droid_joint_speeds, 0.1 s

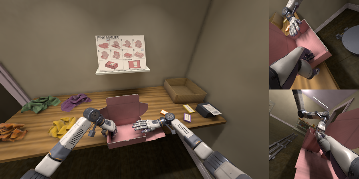R joints 24 33 -28 72 114 -78 -86, 489 -146 825, -11 59 -80, 8 81 58, 28, tips 49 105 74, 27 143 97, 4 153 102, -18 145 98, -40 123 85. L joints 36 23 -39 93 60 -91 -48, 504 100 854, 0 20 -98, 0 98 20, 30, tips 16 -25 124, 21 -71 125, 4 -70 124, -12 -71 121, -28 -74 109. Torso joints 730. Base. Camera 136 -15 1461, 82 -14 -55, -17 -98 0

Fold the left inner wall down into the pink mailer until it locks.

[0.00, 0.00, 0.00, 0.00, 0.00, 0.00, 0.00, 0.69, 0.000, 0.000, 0.000, 0.000, 0.000, 0.000, 0.000, 0.000, 0.000, 0.000, 0.000, 0.000, 0.000, 0.000, 0.000, 0.00, 0.00, 0.00, 0.00, 0.00, 0.00, 0.00, 0.66, 0.000, 0.000, 0.000, 0.000, 0.000, 0.000, 0.000, 0.000, 0.000, 0.000, 0.000, 0.000, 0.000, 0.000, 0.000, 0.000, 0.000, 0.000, 0.00]
